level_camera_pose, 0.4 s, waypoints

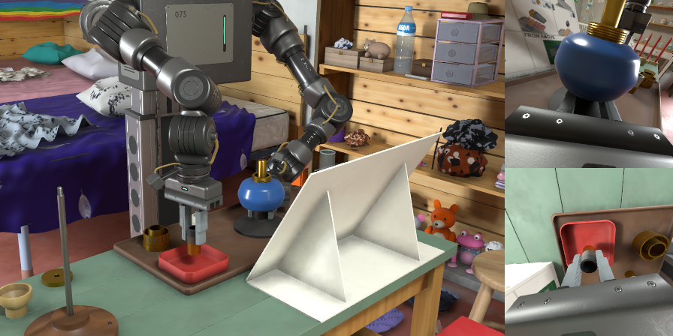R -105 513 1109, 0 100 0, -80 0 60, 26. L 32 549 1324, -18 14 -97, -98 0 18, 36. Camera 592, 1 32 95, 100 -2 0
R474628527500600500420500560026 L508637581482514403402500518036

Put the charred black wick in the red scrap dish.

R474632527500600500420500560022 L508637581482516403402500518022
